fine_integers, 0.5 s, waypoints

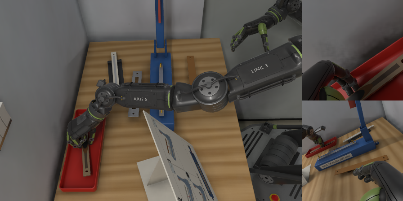R 276 78 132, -34 81 -47, 94 34 -10, 96, tips 15 -12 123, 21 106 124, 4 106 125, -13 107 122, -28 104 102. L 540 699 22, -11 18 -98, -63 -77 -7, 18, tips 15 -28 124, 24 -61 125, 6 -62 126, -10 -42 56, -22 -42 51. Base. Camera 25 915 839, 42 -47 -78, -78 -63 -5
27594,7788,13233,-12759,-17050,-6382,9600,1498,-1204,12307,2110,10566,12423,396,10634,12532,-1253,10670,12162,-2814,10437,10222,53977,69855,2166,-28276,10027,2401,1813,1514,-2829,12429,2391,-6131,12529,629,-6154,12553,-1047,-4246,5576,-2202,-4182,5058,0,0,0

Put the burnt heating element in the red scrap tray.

27582,7788,13240,-12756,-17061,-6395,9600,1492,-1200,12307,2112,10562,12425,393,10631,12533,-1256,10666,12164,-2816,10434,10224,55351,66850,5264,-28289,10175,2238,4248,1501,-1867,12440,2397,-7469,12533,644,-7483,12554,-1047,-4146,5976,-2202,-4082,5358,-11,-8,-2
